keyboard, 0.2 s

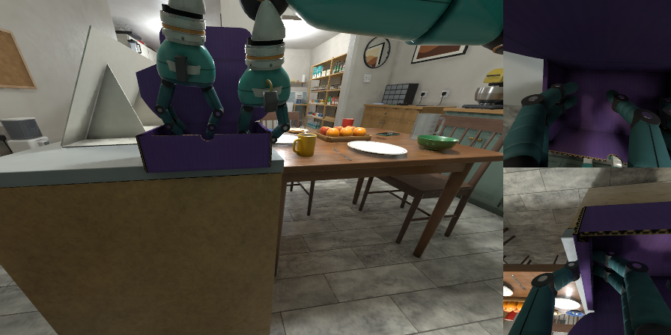R 26 91 356, 4 94 33, -99 8 -10, 3, tips 0 -7 143, 12 13 144, -12 13 144. L -125 57 353, -18 93 32, 98 14 12, 43, tips 0 38 149, 12 -21 147, -12 -22 147. Base. Camera 250, 0 38 92, 100 0 0

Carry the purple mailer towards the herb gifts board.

R> r4 j1 x3 L> a24 r25 s11 l3 x12 thumb 0 -15 -3
